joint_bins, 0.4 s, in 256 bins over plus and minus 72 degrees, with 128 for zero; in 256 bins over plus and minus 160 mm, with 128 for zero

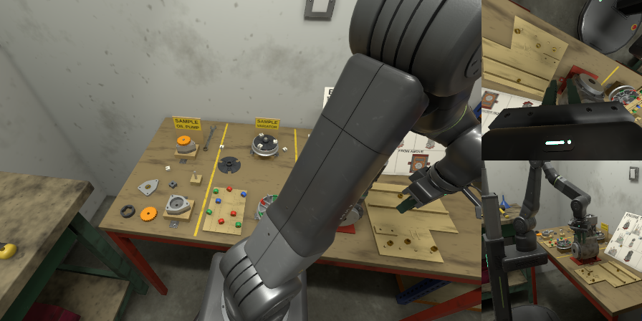R joints 52 26 94 9 59 -88, 301 -361 1007, 12 7 -99, -53 85 0, 19. Torso joints 474. Base. Head 9 46. Camera -90 10 1517, 69 11 -72, 15 -99 0

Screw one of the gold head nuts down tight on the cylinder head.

131 149 122 120 115 112 44 128 128 128 128 128 128
